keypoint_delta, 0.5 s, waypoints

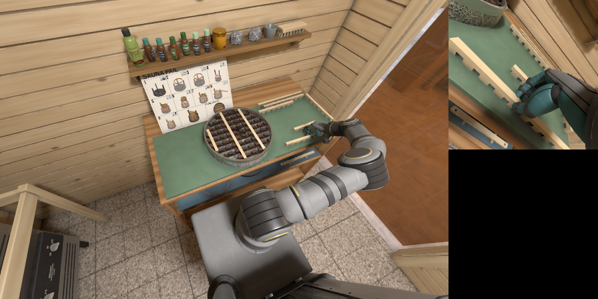R 438 683 541, -3 100 7, -36 -8 93, 8, tips 13 29 104, 20 50 105, 6 49 105. Base. Head -22 56. Camera 721, 0 83 55, 100 0 0

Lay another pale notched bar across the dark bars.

R499489499498499508503501493t502515495i499493497m499492496
